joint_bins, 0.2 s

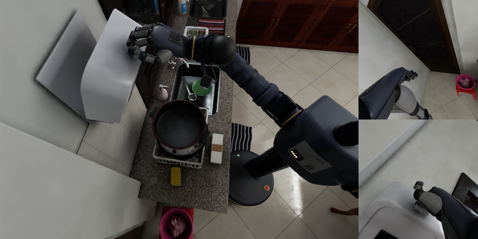R joints 145 67 -92 98 34 -87 47, 495 -518 1741, 60 -56 -56, 41 -39 83, 0, tips 55 91 68, 20 69 125, 4 72 126, -12 71 121, -28 74 109. L joints 144 32 -98 64 103 -97 32, 537 225 1661, 0 0 -100, -100 0 0, 96, tips 15 12 123, 21 -106 124, 4 -106 125, -13 -107 122, -28 -104 102. Torso joints 925. Camera 603 -151 2105, -21 -36 -91, -81 58 -4

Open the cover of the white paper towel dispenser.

129 136 133 159 131 107 137 0 128 128 128 129 131 128 128 128 127 127 130 129 128 128 128 128 128 128 128 128 128 128 255 128 128 128 128 128 128 128 128 128 128 128 128 128 128 128 128
